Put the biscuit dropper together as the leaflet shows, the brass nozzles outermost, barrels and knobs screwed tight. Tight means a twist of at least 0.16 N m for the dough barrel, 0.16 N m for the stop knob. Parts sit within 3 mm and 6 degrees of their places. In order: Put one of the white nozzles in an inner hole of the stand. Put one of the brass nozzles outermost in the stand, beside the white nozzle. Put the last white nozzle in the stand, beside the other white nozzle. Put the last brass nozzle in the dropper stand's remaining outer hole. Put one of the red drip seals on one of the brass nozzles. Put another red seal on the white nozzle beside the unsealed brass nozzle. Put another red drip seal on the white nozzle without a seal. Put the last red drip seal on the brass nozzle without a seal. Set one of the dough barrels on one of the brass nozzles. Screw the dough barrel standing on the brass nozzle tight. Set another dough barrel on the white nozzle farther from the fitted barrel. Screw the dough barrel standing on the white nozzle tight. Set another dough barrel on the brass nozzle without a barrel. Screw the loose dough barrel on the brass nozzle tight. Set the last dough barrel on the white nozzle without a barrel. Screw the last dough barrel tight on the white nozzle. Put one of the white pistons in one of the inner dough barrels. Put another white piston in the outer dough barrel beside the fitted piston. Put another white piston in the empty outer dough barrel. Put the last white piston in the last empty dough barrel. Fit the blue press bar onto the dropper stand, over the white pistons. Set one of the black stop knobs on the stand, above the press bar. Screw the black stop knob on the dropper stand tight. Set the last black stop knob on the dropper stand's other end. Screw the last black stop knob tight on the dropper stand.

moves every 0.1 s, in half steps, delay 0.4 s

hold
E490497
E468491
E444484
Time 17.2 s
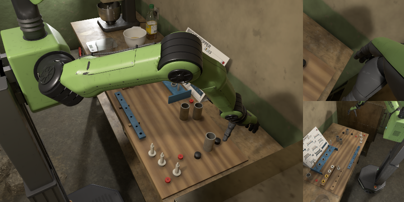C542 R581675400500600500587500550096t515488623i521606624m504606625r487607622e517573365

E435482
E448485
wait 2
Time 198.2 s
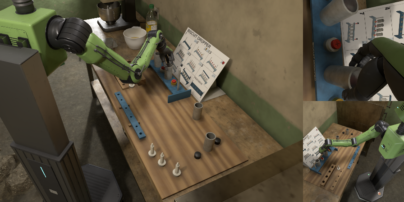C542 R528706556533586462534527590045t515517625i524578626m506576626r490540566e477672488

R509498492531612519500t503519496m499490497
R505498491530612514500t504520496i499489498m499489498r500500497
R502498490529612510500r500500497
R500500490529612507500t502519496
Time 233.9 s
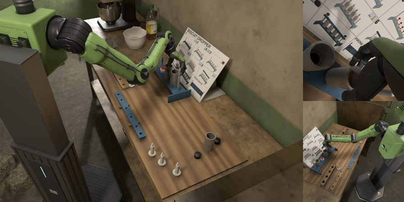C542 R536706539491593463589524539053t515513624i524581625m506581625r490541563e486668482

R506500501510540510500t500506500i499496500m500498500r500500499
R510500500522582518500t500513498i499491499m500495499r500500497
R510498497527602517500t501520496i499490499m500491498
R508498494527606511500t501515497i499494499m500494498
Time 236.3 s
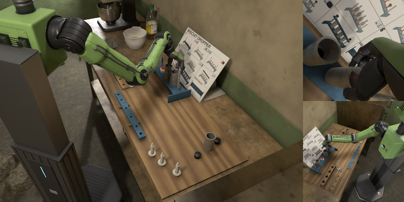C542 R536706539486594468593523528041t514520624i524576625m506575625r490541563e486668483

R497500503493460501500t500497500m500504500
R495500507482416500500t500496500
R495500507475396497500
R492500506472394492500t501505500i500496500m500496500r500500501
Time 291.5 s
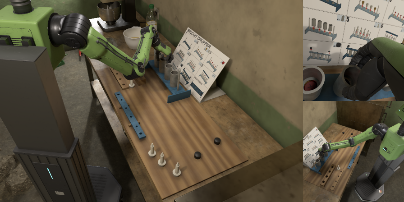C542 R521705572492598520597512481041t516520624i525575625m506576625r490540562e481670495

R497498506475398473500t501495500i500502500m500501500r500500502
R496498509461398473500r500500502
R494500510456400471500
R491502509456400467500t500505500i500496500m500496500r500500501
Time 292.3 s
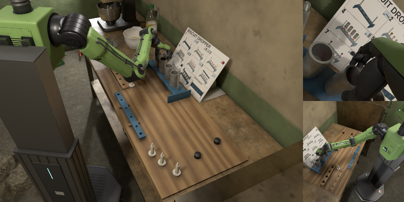C542 R521705573514598487577497563051t515514624i524580625m506580625r490540565e481671491

Rt500504499i500497499m500498499r500500499
Rt501511498i499494499m500495498r500500497
R498500501502506504500t502519496i499490498m500491497
R504498500513540520500r500500497
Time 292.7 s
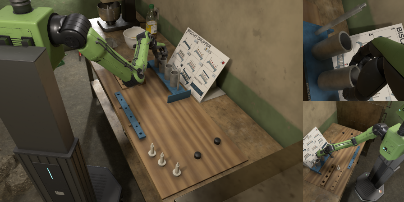C542 R521705572540590484542497591042t515519624i524577626m506576625r490540566e480673487

R507498501528578537500t502518496i499489498m500490498r500500497
R508498498537596542500
R509498495542600537500r500500497
R507498492545600531500t505518496
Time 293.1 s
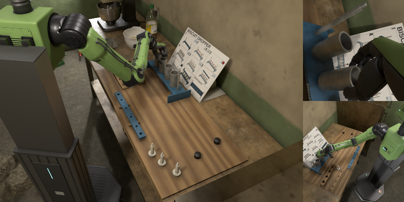C542 R521705572537591483547497588039t514521624i524575625m506575624r490540563e480673487

R504498491543600527500t504513498i499493499m500493499
R503500492532604526500t501505500i500498500m500498500r500500501
R500500496518600527500t499500500i500501500m500501500
R497500499509564518500t499499499i500502500m500503500
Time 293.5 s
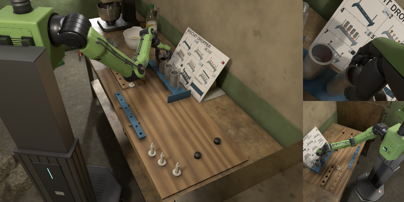C542 R521705573501600498593500536038t513521624i524574625m506574624r490540559e481671492

R498500501502516504500t500498499i500503500m500504500
R500500500495460489500t500496500i500504500m500503500
R499498503486416478500t501494500i499505500m500505500r500500503
R497498504475398473500i499503500m500503501r500500504
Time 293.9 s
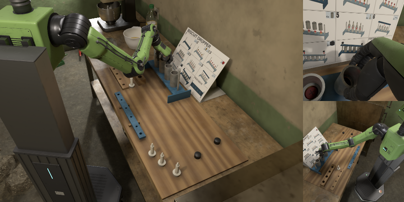C542 R521705572491597523592517465043t513519624i524576625m507577624r490540560e480668500

R495500507463396472500t502497500r500500504
R494502510456400471500m500499500r500500503
R491502509456402467500t501505501i500496500m500496500r500500502
R489502505460402462500i500495500m500495500
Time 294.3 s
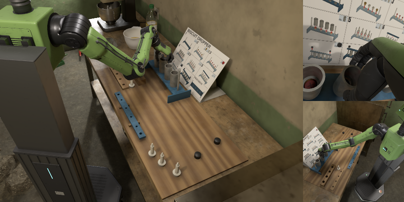C542 R521705572495599509599503512053t513514624i524581625m507582625r490540563e481670493

R489504501467408458500i500495500m500495500
R491502500481442472500t500504500i500495500m500495500
R497500499495486494500t500504500i500495500m500495500
R503500501512538519500t500504499i500498500m500498499
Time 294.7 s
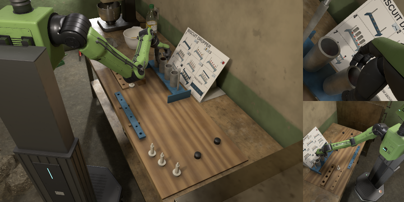C542 R521705573519597485571497570049t515515624i523579625m507580625r490540565e481671491

R507498501528578537500t501511498i500495499m500495498r500501498
R508498498537596542500t502518496i499492499m499492498r500500497
R508498494541598535500t503518496r500500497
R506500490543600532500t503519496i499490498m500490498r500500497
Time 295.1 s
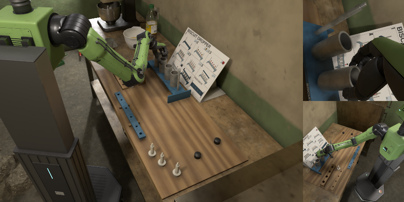C542 R521705573532593483553497585042t514519625i524575625m507576625r490540566e480673488

R504500491543602527500t502514498i499493499m500492499
R503500492532606526500t500504500i500497500m500497500r500500501
R502500495518600527500t499499500i500501500m500501500
R499500498509564518500t499499499i500503500m500503500
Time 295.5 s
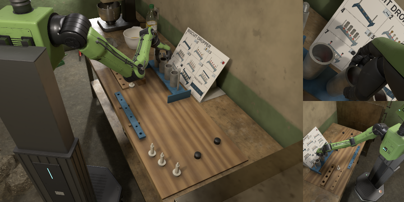C542 R521705573499600502596501528039t515521624i524575626m506575625r490540562e481670493

R497500499502516504500t499498499i499504500m500504500
R498498501495458489500t500497500i499504500m500504500
R499498503488416477500t500495500i500505500m500505500r500500502
R498498505475398473500t501495500i500503500m500502500
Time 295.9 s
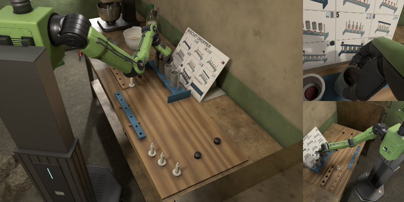C542 R521705572491597523592517465043t514518624i524576626m506577625r490540563e480668500

R495500507461396473500t501497500r500500502
R492500511456400471500
R489502510457402468500t500505501i500496500m500496501r500500501
R489502505462402461500i500495500
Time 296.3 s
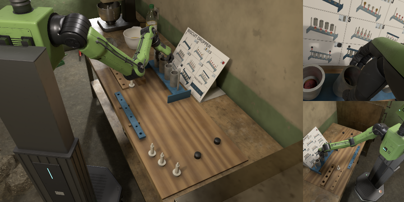C542 R521705572494599513600506503052t514515624i524581626m506582625r490540564e481670495

R489504501467408458500t500505500i500495500m500495500
R493502499481442472500t500505500i500495500m500494500
R497500499495486494500t500501500i500499500m500499500
R503500501512538519500t501506499i500496499m500497499r500500499
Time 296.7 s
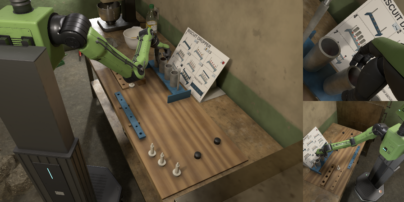C542 R521705573524596484564497576047t515516625i523578626m506579626r490540566e480672490

R507500501528578537500t501513497i499493499m500493498r500500497
R508498498537596542500t502518495i499491498m500491497
R506498495541598535500t503517496r500500497
R505498493543600532500t503517496i499490498m500491498r500500497
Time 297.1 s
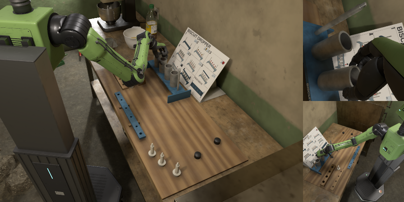C542 R521705573532593483553497585042t515519625i524576626m506576626r490540566e480673488

R504498491543602527500t502513498i500493499m500494499r500500498
R503498492532606526500t500504500i500498500m500498500r500500501
R500498496520600526500t500499500i500501500m500501500r500500502
R500500500509564518500t500499499i499503500m500503500
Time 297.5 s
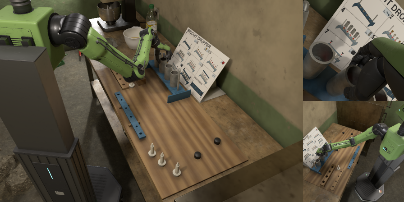C542 R521706572498600502596501528039t514521624i523575625m506575624r490541562e481671493

R500500500500516504500t500497499i499504500m500503500
R500500500495458489500t501497500i500504500m500504500
R499498503488414477500t501495501i500503500m500505501r500500502
R497498504475398473500m500503501
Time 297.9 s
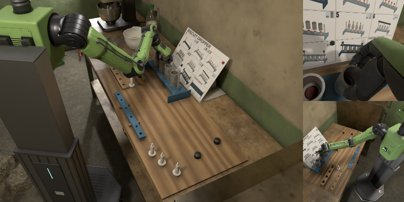C542 R521705572491597523593517467042t513519624i524576625m507576624r490540562e480669498

R495500507461398473500t501497500i500501500r500500502
R492502511456400471500r500500502
R489502510457402468500t501505500i500496500m500496500
R489502505462402461500i500495500m500495500
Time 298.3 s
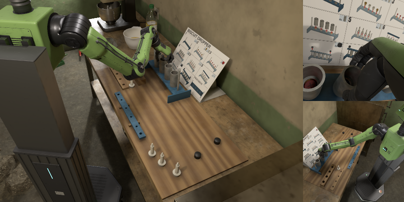C542 R521705572496599509599503513053t514513624i523580625m507582625r490540564e481670493

R489502501467408458500i500495500m500495500
R493502499481442472500t500504500i500495500m500495500
R496502500493480490500t500504500m500495500
Ri500498500m500498500
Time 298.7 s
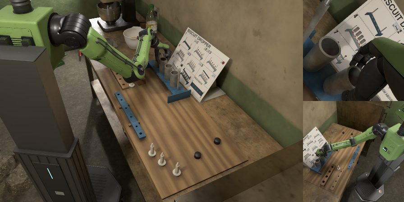C542 R521705573518597485571497570049t515515624i523579625m507580625r490540566e481671491

R498502501500500500500t500510498i500495499m500495498r500500498
Rt501518496i499492498m500492497r500500497
Rr500500497
R500500500502508504500t502517497i499490499m499490498r500500497
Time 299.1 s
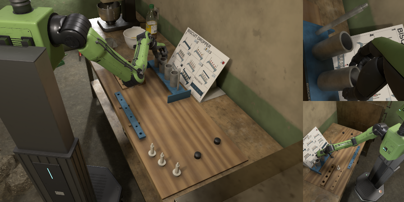C542 R521705573540590484542498591042t515518625i524575626m506575626r490540566e480673487

R504498500513540520500r500500497
R508498498527578535500t502516497r500500497
R509498495536596540500t502514497i499492498m500492498r500500497
R508500494541598535500t502512498i499493499m500493499r500501497
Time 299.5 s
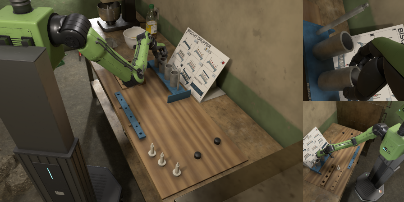C542 R521705573539591484544497590039t515521624i524575625m506575625r490541563e480673487

R506500490543600532500t502510498i499494499m500494499r500501497
R503500489543602527500t501507499i499496499m500496499r500500499
R503502489532606526500t500502500i500498500m500498500r500499501
R501502493518600527500t499500500i500501500m500501500
